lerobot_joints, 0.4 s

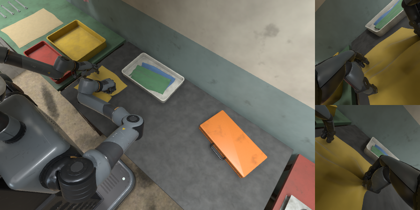R joints 63 4 -89 89 22 -89 104, 455 200 39, 4 -1 -100, 100 1 4, 0, tips 17 33 123, 23 46 123, 6 42 122, -14 43 57. L joints 8 102 -57 121 7 -23 92, 453 388 29, 2 0 -100, -100 -1 -2, 72, tips 17 -3 124, 28 -91 125, 6 -92 125, -13 -40 67. Torso joints 660. Base. Camera 194 -430 977, 36 32 -88, 67 -74 0
{"right_j1.pos": 63.0, "right_j2.pos": 3.7, "right_j3.pos": -88.9, "right_j4.pos": 88.8, "right_j5.pos": 21.8, "right_j6.pos": -88.6, "right_j7.pos": 103.8, "right_grip.pos": 0, "right_thumb_x.pos": 16.9, "right_thumb_y.pos": 32.7, "right_thumb_z.pos": 122.8, "right_index_x.pos": 23.4, "right_index_y.pos": 45.8, "right_index_z.pos": 123.3, "right_middle_x.pos": 5.6, "right_middle_y.pos": 42.0, "right_middle_z.pos": 121.8, "right_ring_x.pos": -13.6, "right_ring_y.pos": 42.8, "right_ring_z.pos": 56.5, "left_j1.pos": 7.8, "left_j2.pos": 101.8, "left_j3.pos": -56.5, "left_j4.pos": 121.4, "left_j5.pos": 6.8, "left_j6.pos": -23.0, "left_j7.pos": 92.3, "left_grip.pos": 75, "left_thumb_x.pos": 17.1, "left_thumb_y.pos": -2.6, "left_thumb_z.pos": 123.8, "left_index_x.pos": 27.6, "left_index_y.pos": -90.9, "left_index_z.pos": 125.1, "left_middle_x.pos": 5.6, "left_middle_y.pos": -91.5, "left_middle_z.pos": 124.8, "left_ring_x.pos": -13.1, "left_ring_y.pos": -40.5, "left_ring_z.pos": 66.7, "t1.pos": 660.2, "forward.pos": 0.0, "left.pos": 0.0, "turn_left.pos": 0.0}

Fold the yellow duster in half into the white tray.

{"right_j1.pos": 63.0, "right_j2.pos": 3.7, "right_j3.pos": -88.9, "right_j4.pos": 88.9, "right_j5.pos": 21.8, "right_j6.pos": -88.6, "right_j7.pos": 103.8, "right_grip.pos": 0, "right_thumb_x.pos": 20.3, "right_thumb_y.pos": 62.8, "right_thumb_z.pos": 110.0, "right_index_x.pos": 22.3, "right_index_y.pos": 30.9, "right_index_z.pos": 116.0, "right_middle_x.pos": 5.6, "right_middle_y.pos": 32.9, "right_middle_z.pos": 115.5, "right_ring_x.pos": -13.3, "right_ring_y.pos": 42.2, "right_ring_z.pos": 57.1, "left_j1.pos": 7.4, "left_j2.pos": 100.7, "left_j3.pos": -56.5, "left_j4.pos": 120.7, "left_j5.pos": 5.8, "left_j6.pos": -23.1, "left_j7.pos": 92.5, "left_grip.pos": 75, "left_thumb_x.pos": 17.2, "left_thumb_y.pos": -2.6, "left_thumb_z.pos": 123.8, "left_index_x.pos": 27.7, "left_index_y.pos": -90.7, "left_index_z.pos": 125.1, "left_middle_x.pos": 5.6, "left_middle_y.pos": -91.8, "left_middle_z.pos": 124.5, "left_ring_x.pos": -13.2, "left_ring_y.pos": -40.4, "left_ring_z.pos": 66.9, "t1.pos": 660.2, "forward.pos": 0.1, "left.pos": 0.0, "turn_left.pos": 0.0}
